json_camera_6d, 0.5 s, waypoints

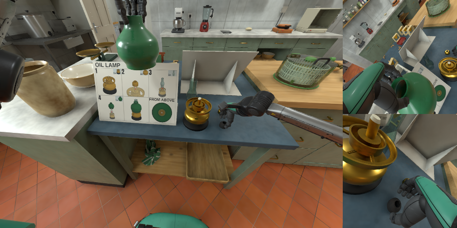R 263 34 567, 0 72 70, 2 -70 72, 50, tips 15 14 124, 21 79 125, 3 79 126, -12 80 122, -28 82 109. L -112 -284 337, 2 72 69, -53 60 -60, 47, tips 15 -18 124, 21 -79 125, 4 -81 126, -12 -72 122, -27 -75 109. Base. Head 5 37. Camera 460, -1 -72 -69
{"right": {"position": [0.263, 0.034, 0.567], "rotation": [-1.000, -0.008, 0.014, 0.015, -0.697, 0.717], "gripper": 0.050, "thumb": [0.015, 0.014, 0.124], "index": [0.021, 0.079, 0.125], "middle": [0.003, 0.079, 0.126], "ring": [-0.012, 0.080, 0.122], "little": [-0.028, 0.082, 0.109]}, "left": {"position": [-0.112, -0.284, 0.337], "rotation": [0.848, 0.355, -0.394, -0.530, 0.596, -0.603], "gripper": 0.047, "thumb": [0.015, -0.018, 0.124], "index": [0.021, -0.079, 0.125], "middle": [0.004, -0.081, 0.126], "ring": [-0.012, -0.072, 0.122], "little": [-0.027, -0.075, 0.109]}, "base": [0.000, 0.000, 0.000], "head": [0.090, 0.642]}

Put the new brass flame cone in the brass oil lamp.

{"right": {"position": [0.276, -0.042, 0.585], "rotation": [-1.000, -0.018, 0.025, 0.030, -0.698, 0.715], "gripper": 0.050, "thumb": [0.015, 0.014, 0.124], "index": [0.021, 0.079, 0.125], "middle": [0.004, 0.079, 0.126], "ring": [-0.012, 0.080, 0.122], "little": [-0.028, 0.082, 0.109]}, "left": {"position": [-0.112, -0.285, 0.336], "rotation": [0.848, 0.356, -0.394, -0.530, 0.597, -0.602], "gripper": 0.032, "thumb": [0.017, -0.058, 0.110], "index": [0.020, -0.054, 0.120], "middle": [0.005, -0.064, 0.121], "ring": [-0.011, -0.067, 0.121], "little": [-0.027, -0.075, 0.109]}, "base": [0.000, 0.000, 0.000], "head": [0.090, 0.642]}
